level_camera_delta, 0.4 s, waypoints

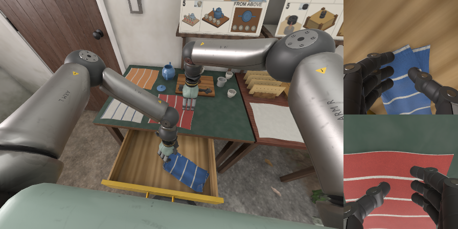R 93 515 481, 0 100 0, -12 0 -99, 30, tips 0 -25 145, 23 22 146, 0 23 147, -23 23 146. L -13 660 252, 0 100 -1, 77 0 64, 20, tips 0 20 145, 23 -18 146, 0 -18 146, -23 -17 146. Base. Camera 1376, 0 78 62, 100 0 0

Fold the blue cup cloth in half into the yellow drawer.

R500500500499501500501t500501499i500500500m500500500r500500500 L498500499502504500503t500504502i500492502m500495502r500491503 B500500500
